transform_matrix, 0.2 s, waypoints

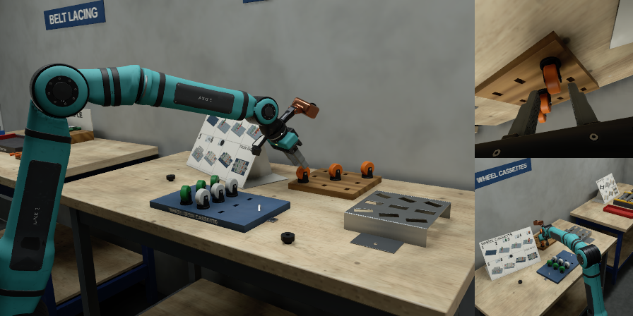R 903 -24 85, 61 -3 -79, 5 100 0, 40. Camera 89 -1094 420, 47 85 -23, 87 -49 -4
matrix: -0.792 0.052 0.608 0.903 0.042 0.999 -0.031 -0.024 -0.608 0.001 -0.794 0.085; gripper: 0.040

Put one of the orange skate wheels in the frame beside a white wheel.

matrix: -0.792 0.059 0.607 0.911 0.047 0.998 -0.035 -0.025 -0.608 0.001 -0.794 0.073
